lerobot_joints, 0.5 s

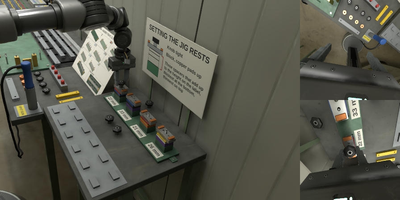R joints 97 21 -123 57 -67 22 -120, 656 -309 104, 0 0 -100, -93 36 0, 35. L joints 126 28 -88 136 -78 36 -157, 352 160 349, 0 0 -100, 0 -100 0, 110. Torso joints 788. Base. Camera -126 -1008 683, 70 48 -53, 61 -79 10
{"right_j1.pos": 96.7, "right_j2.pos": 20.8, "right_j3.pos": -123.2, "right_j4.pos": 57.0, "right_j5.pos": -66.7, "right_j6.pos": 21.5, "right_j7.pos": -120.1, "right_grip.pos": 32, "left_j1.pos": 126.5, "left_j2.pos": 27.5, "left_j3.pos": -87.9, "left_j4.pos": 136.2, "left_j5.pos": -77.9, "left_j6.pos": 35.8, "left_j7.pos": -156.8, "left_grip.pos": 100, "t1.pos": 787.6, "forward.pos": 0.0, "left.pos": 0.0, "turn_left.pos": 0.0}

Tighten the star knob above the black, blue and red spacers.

{"right_j1.pos": 94.2, "right_j2.pos": 21.4, "right_j3.pos": -115.1, "right_j4.pos": 53.9, "right_j5.pos": -73.0, "right_j6.pos": 16.8, "right_j7.pos": -63.9, "right_grip.pos": 21, "left_j1.pos": 127.0, "left_j2.pos": 27.6, "left_j3.pos": -87.7, "left_j4.pos": 135.7, "left_j5.pos": -78.1, "left_j6.pos": 36.5, "left_j7.pos": -157.3, "left_grip.pos": 100, "t1.pos": 782.9, "forward.pos": 0.0, "left.pos": 0.0, "turn_left.pos": 0.0}
